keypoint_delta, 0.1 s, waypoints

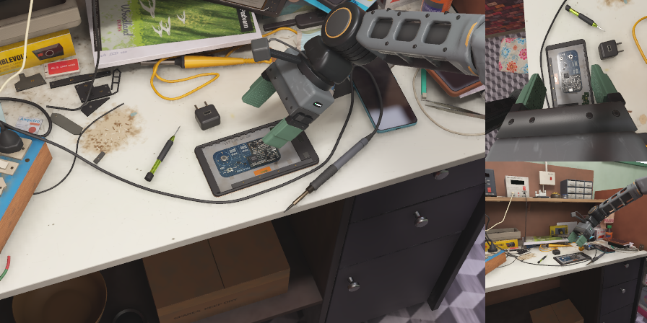R 33 886 686, -66 70 -26, -36 1 93, 75. Camera 978, 0 83 56, 100 0 0

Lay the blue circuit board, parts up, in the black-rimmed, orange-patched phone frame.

R499466499508501484495500520
